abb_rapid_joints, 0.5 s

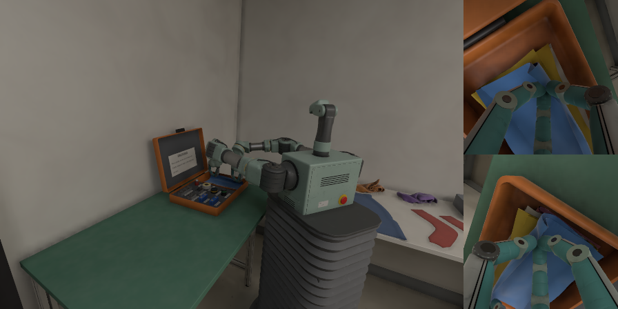R joints 94 -13 -101 53 -119 99 85, 573 118 57, 14 -6 -99, -65 75 -14, 0, tips 0 -14 145, 6 1 147, -4 1 147. L joints 96 23 -110 51 -101 78 -44, 712 233 57, 25 -5 -97, 64 -74 20, 2, tips 0 16 144, 4 1 147, -6 1 147. Torso joints 329. Base. Camera -607 678 622, 88 -38 -28, -39 -92 4
T_ROB_R: MoveAbsJ [94.1,-12.7,-100.9,53.2,-119.1,99.1,84.7], vmax, fine, tool0;
T_ROB_R: g_MoveTo 0.4;
T_ROB_R: Set_thumb [0.0,-14.4,144.8];
T_ROB_R: Set_index [6.2,0.5,147.1];
T_ROB_R: Set_middle [-3.9,0.9,146.5];
T_ROB_L: MoveAbsJ [96.0,23.2,-109.8,50.9,-100.8,77.6,-43.7], vmax, fine, tool0;
T_ROB_L: g_MoveTo 1.7;
T_ROB_L: Set_thumb [0.0,16.2,144.3];
T_ROB_L: Set_index [4.2,1.2,146.7];
T_ROB_L: Set_middle [-5.8,1.2,146.8];
Set_torso [328.9];
Set_base [0.0,0.0,0.0];

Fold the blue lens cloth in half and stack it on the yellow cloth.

T_ROB_R: MoveAbsJ [96.2,-13.4,-99.4,52.7,-117.0,101.2,83.2], vmax, fine, tool0;
T_ROB_R: g_MoveTo 10.1;
T_ROB_R: Set_thumb [0.0,-3.3,139.5];
T_ROB_R: Set_index [-15.4,-9.1,132.3];
T_ROB_R: Set_middle [15.9,-8.9,132.2];
T_ROB_L: MoveAbsJ [98.8,23.1,-111.5,49.6,-99.9,83.5,-47.8], vmax, fine, tool0;
T_ROB_L: g_MoveTo 14.3;
T_ROB_L: Set_thumb [0.0,6.5,139.4];
T_ROB_L: Set_index [-16.9,10.1,131.2];
T_ROB_L: Set_middle [16.3,9.5,132.0];
Set_base [0.1,-0.2,0.0];
